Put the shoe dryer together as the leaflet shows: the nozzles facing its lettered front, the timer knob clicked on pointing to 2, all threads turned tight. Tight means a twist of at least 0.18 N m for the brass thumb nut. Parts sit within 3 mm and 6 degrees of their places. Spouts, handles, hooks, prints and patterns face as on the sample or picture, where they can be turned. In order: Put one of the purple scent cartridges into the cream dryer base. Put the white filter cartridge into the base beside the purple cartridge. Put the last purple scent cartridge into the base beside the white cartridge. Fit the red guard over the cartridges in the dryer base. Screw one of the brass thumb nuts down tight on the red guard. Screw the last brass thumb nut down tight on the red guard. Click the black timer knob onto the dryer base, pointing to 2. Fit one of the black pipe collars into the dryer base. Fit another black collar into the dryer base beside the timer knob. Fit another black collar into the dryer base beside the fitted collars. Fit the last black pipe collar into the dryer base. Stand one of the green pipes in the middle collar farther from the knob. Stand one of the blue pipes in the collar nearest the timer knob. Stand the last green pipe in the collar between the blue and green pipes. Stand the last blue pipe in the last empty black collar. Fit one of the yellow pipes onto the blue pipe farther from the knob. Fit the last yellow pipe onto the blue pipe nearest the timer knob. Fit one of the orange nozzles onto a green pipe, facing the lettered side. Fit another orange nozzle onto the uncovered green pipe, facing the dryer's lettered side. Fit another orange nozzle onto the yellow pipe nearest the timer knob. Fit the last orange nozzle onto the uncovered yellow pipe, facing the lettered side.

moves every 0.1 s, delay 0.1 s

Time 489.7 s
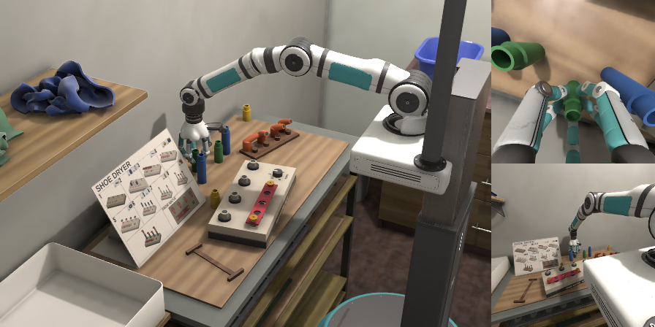C532 R449833780501600500415501448027t500479647i520493647m513518646r487517647l479494646e534724748

R510469496t500510495i486505492m491487492r509488492l513503493
R518460492t500508496i489504494m493489494r507490494l510502495
R528459487t500509496i488504494l511503495
R535465481t500510495i487505493m491487493r509488493l513503494
R534473472t500509496i488504494m492489494r508490494l511503495
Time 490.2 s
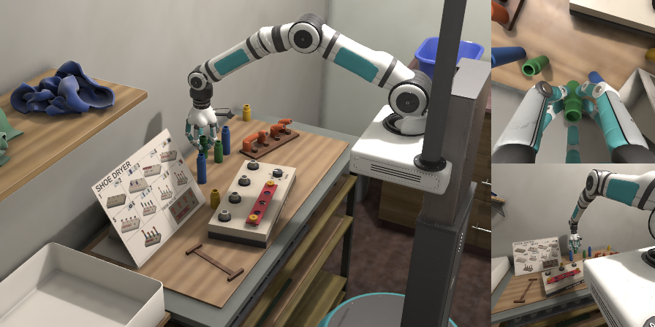C532 R458816775500600500415500448026t500479647i520493646m512518646r487517646l480494646e540704745

R528481463t500511495i487505493m491487493r509488493l513503493
R520487455t500512494i485506492m491486491r510487492l515504492
R514490450t500511495i487505493m492487492r509488493l513503493
R513490448t500509495i489504494m493489493r508490494l511503494
R515489448t500509496m493489494r507491495l510503495
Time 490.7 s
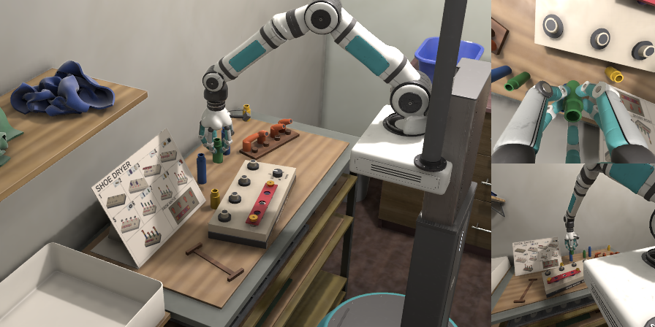C532 R470807751500600501414500448026t500479647i520493646m512517646r487517646l480494646e549685734

R517488449
R520488451t500510495i488505494m492488493r508489493l512503494
R521491453i489505494l511503494
R521496456t500509496i490504495m493489494r507490494l510502495
R518505464
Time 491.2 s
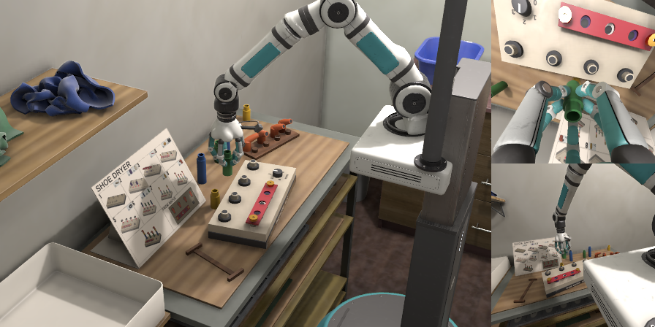C532 R479802723500600501414500448026t500479647i520493646m512517646r487517646l480494646e557675720

R513514474r507491494
R508518486
R504516494
R502510499
R501503500
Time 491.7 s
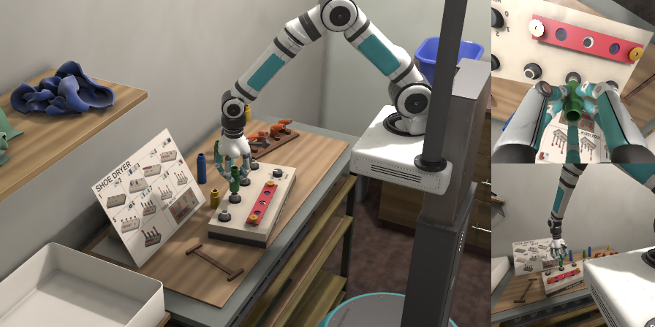C532 R484810713501600500415501448026t500479647i520493646m512517646r487517646l480493646e556675715

hold
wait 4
R502502501t500512494i487505493m491486491r509488493l513503493
R502505501499500499500i486505493m490485491l514504493
R502506501
R502507501t500513493r510488492
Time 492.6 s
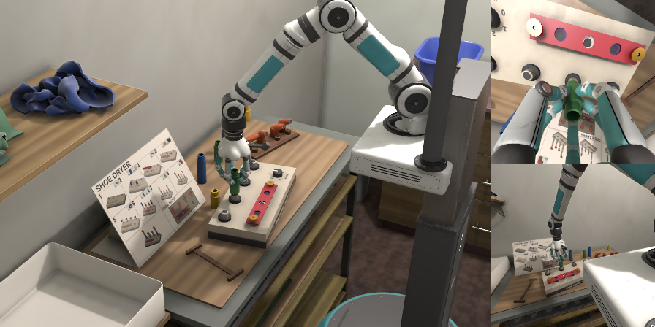C532 R484812713501600500414501448026t500479647i520493646m512517646r487516646l480493646e555676715

R502509500
R501511500
R501513501t500514493i484506491m489483489r511486491l516504492
R502515501t500515491i482507489m488481487r512484489l518504490
R503515500t500516491i479507487m487481487r513482487l520506488
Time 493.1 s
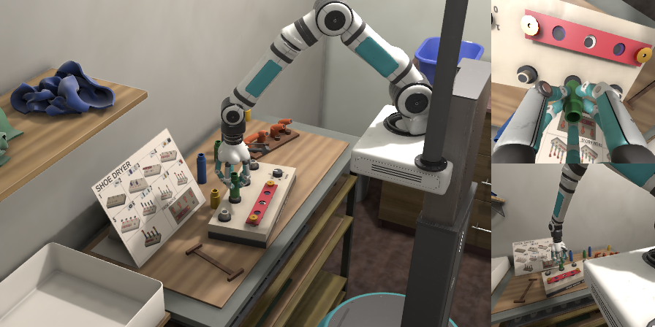C532 R483816713501600499414501448025t500480646i519493646m512517646r488517646l480494646e552679715

hold
R503505501t500516492
R503501501
R503500501
hold
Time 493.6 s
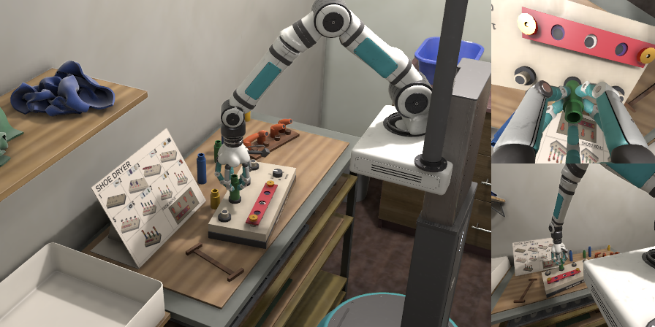C532 R483817713501600499414501448025t500480646i519493646m512517646r488516646l480494645e552680715

hold
Rt500508496i489504494m493490494r507490494l511503495
R502499501t500499500i499500500m500499500r500499500l501500500
Ri501500500m501500500r499500500l499500500
Rt500499500
Ri500500499m500500499r500500499l500500499
Rt500499499i500499499m500500499r500500499l499499499
Rl500499500
R502494501t500496500i503498500m502502500r498502500l497498500
R502486502t500493501i507498501m505506500r495507500l493497501
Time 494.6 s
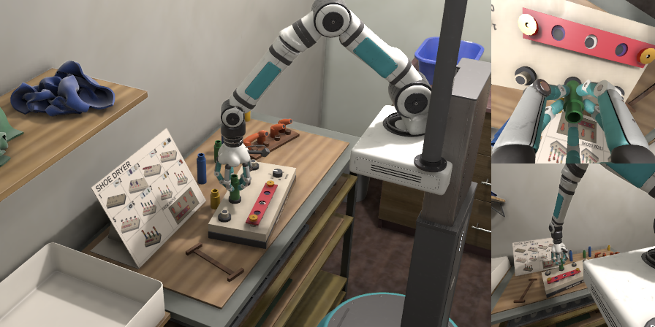C532 R484817713501600499415501448031t500477645i522492646m513520646r486519646l478494645e552679715

R501474507t500493501i508498501m506507500r495507500l493497501
R500465514m503504500r497505500l495498501
R499466526500499500500
R497474538500497500500t500499500i501500500r500500501
R496485548500496500500
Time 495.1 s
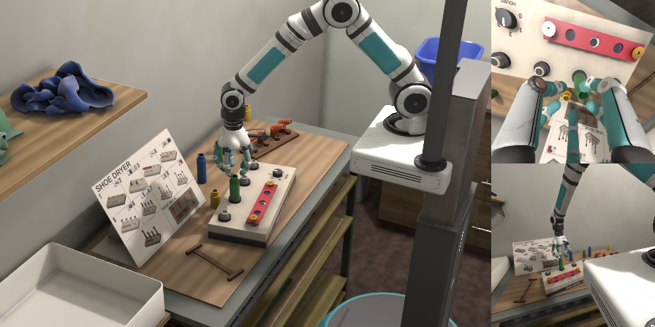C532 R483804719501600499415501448047t500469646i529490647m518526646r482526646l471491646e559673718

R496495553501495500500
R497501554501495500500
R496502554500495500500
R496502555500494501500
R497503555501494501500
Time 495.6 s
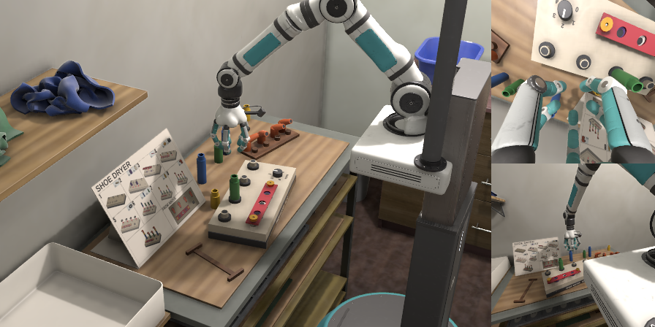C532 R481801748501600499420501440047t500469646i530490647m518526646r482525647l471490646e558675730

R496503555501494501500
R495503554500494501500
R495503554500494500500
R495503555501494500500
R496504554501495501500
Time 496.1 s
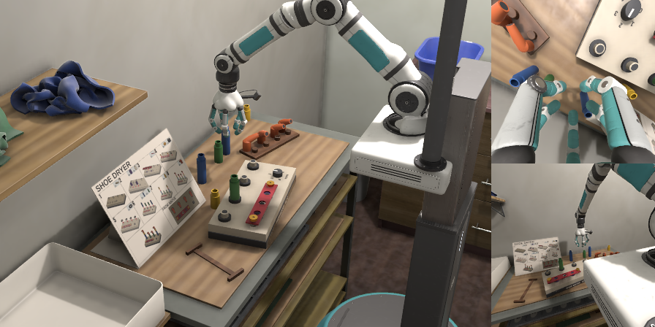C532 R478803778501600499428500431047t500469646i530490647m518526646r482525647l471490646e555683744

R496507553501495501500
R496511548501496501500
R496515539500497501500
R498516526
R500516514
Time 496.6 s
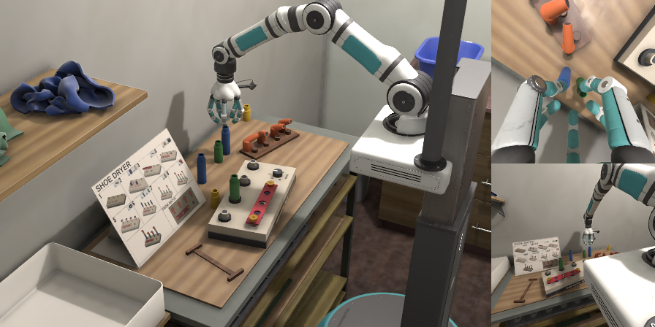C532 R476808806500600499434499425047t500469646i530490647m518526646r482525647l471490646e551696758

R501510506501500500500
R501504501
hold
hold
hold
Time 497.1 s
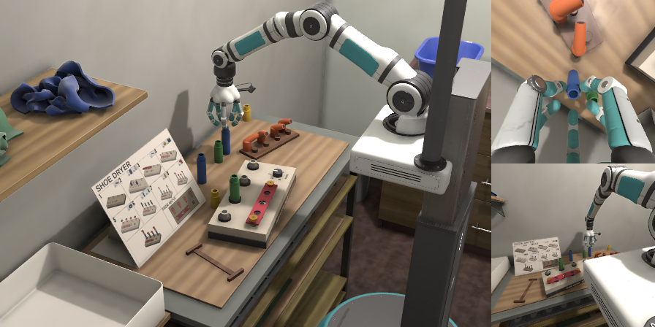C532 R476814809500600500434500425047t500469646i530490647m518526646r482525647l471490646e550701760

hold
hold
hold
R501499499
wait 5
R501513500t500503500i497501500m499498500r502496500l503501500
R501527500t500505500i495502500m498496500r503495500l504501500
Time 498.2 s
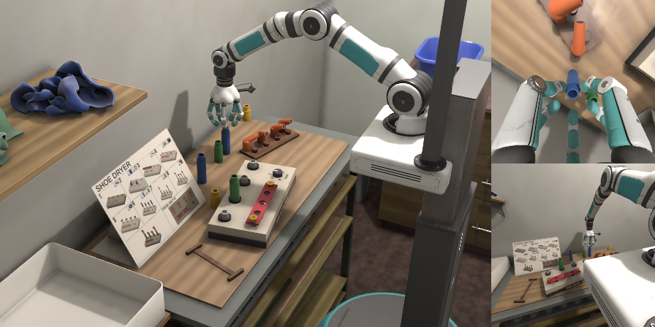C532 R475814809500600500434500425047t500469646i530490647m518526646r482525647l471490646e550700760

R501529500i495502500r503495500l504501500
R501522501t500505500i495502500m497497500r504495500l505501500
R501513500t500505500i495502500m497497500r504495500l504502500
R502505500t500505500i495502500m497497500r504495499l505502500
Rt500505500i495502500m498496500r504495499l505502500
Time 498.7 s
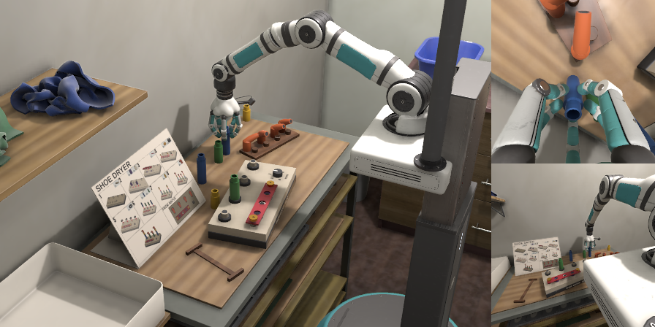C532 R475826809500600500434500425033t500476647i523493647m515521646r486519647l476492647e547708762

Rt500499500i499500499m498496500r501499499l505501500
Ri500500499m497496500l501500500
Rt500504499i494502498m498498499r503495498l504501498
R501499499t500509497i488504495m495493496r507490495l510503495
R502494498t500513495i483505492m492489492r510486492l515505492
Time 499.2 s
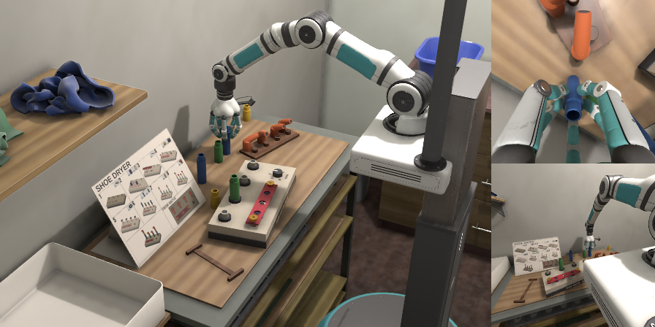C532 R475826809500600500434500425028t500477647i522493647m513518647r487517647l479493647e547708762

R503487495m492488492r510486491l516505491
R508478487r510486491
R513473477t500511494i484506491
R517472469t500513493i482506490m491487492r511485490l517505491
R520475464
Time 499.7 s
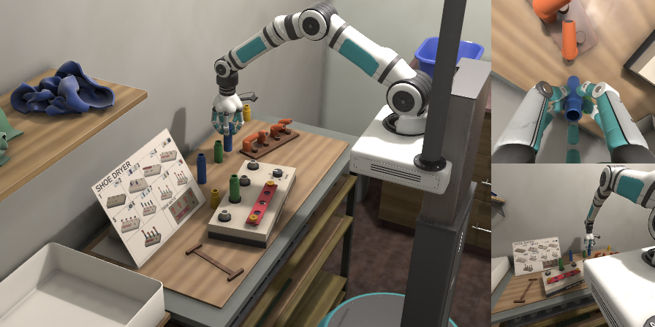C532 R478819803500600500434500425026t500479647i520493647m512517646r488516647l480494646e550698758

R521477461i482507490m492487492
R522478461i482508490l516502492
R522478461
R522479462
R521481463i483509490m494486493l516501492
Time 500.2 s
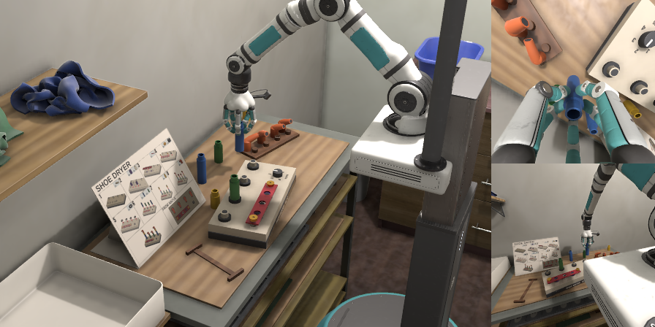C532 R489806782499600501434500425026t500479647i520492647m511518646r488516647l480496646e560679746

R520484465
R517491471
R514499477
R509506485i483510489m494486492r512484489l516500492
R505510493
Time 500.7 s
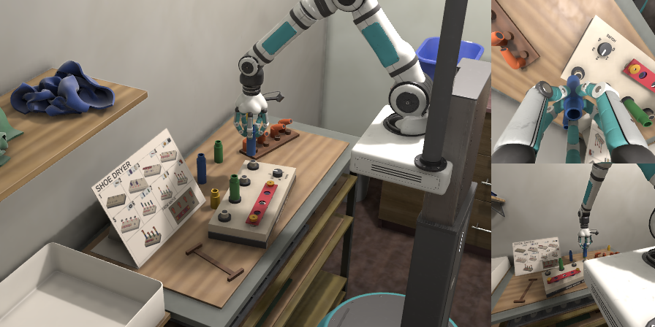C532 R498800764500600500434500425026t500479647i520493647m511518646r488516647l481495646e568669736

R503507498
R502502500
hold
hold
R501499500i483511489m495486492l516500492
hold
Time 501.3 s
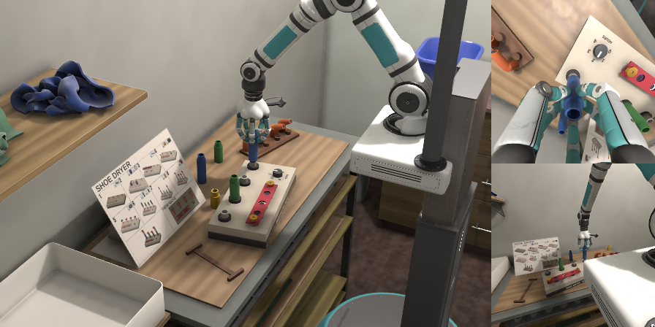C532 R499803762500600500434500425025t500479647i520493647m511518646r488516647l481495646e567669736

hold
Rm496485493l516499492
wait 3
R501501502t500515492i480512487m494483491r514482487l518500491
R501504502501499499500t500517491i477513485m493481490r515481485l520501489
R501506502r515480485l521501489
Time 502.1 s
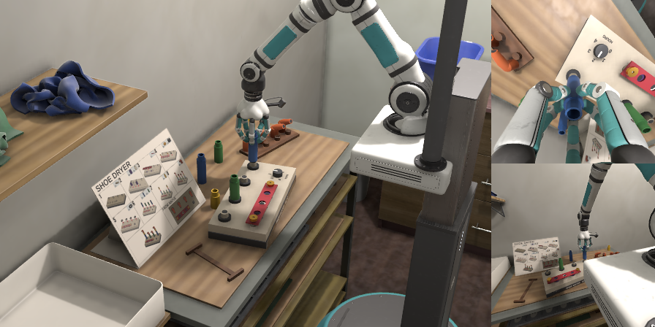C532 R499804762500600500434500425025t500479647i521493647m512518646r489516647l481495646e567669736

R502507501500500500500
R502509500t500517490m493481489
R502511500
R502513500
R502515500
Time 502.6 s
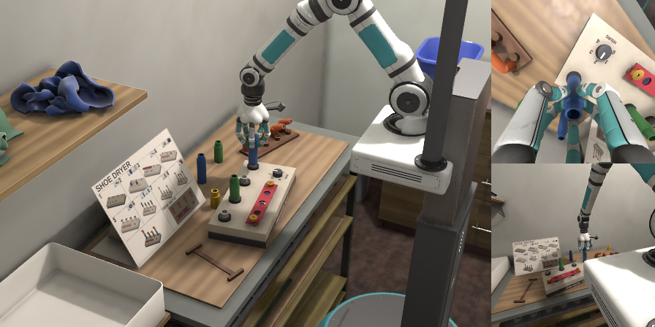C532 R499808762501600501435501424025t500479646i520493647m512518645r489516646l481495646e564671737

R502512501
R502508501t500516491i476508486m488483488r513481486l521506487
R502505501
R502502501
R502502501
